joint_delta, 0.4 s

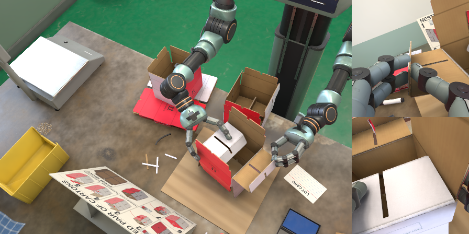R joints 11 -1 88 57 -74 29, 559 -43 192, 34 82 -47, 88 -46 -16, 104, tips 0 -61 146, 12 60 147, -12 60 146. L joints -23 -6 102 129 -21 -69, 508 155 214, 97 -24 7, -19 -90 -39, 0, tips 0 6 144, 12 -8 146, -12 -7 146. Torso joints 893. Base. Camera 943 203 1151, -37 -36 -85, -55 83 -12

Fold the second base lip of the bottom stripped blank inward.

R502500497500500499501t500500500i500500500m500500500 L500494497461497313500t500471479i500524487m500524486
